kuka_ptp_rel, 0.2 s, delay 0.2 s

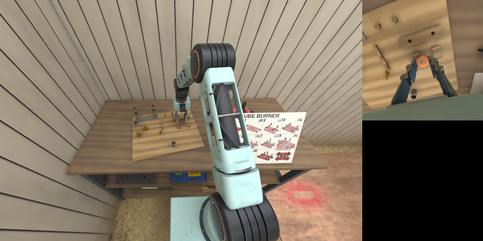R joints -8 50 4 86 -5 44 6, 583 112 68, 0 0 -100, 16 -99 0, 35. Torso joints 444. Base. Head -2 48. Camera -2 133 728, 66 -2 -75, -3 -100 0

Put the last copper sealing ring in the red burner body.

PTP_REL {A1 5.17, A2 -0.72, A3 0.42, A4 0.46, A5 -0.29, A6 0.27, A7 0.19}
GRIP(30.3)
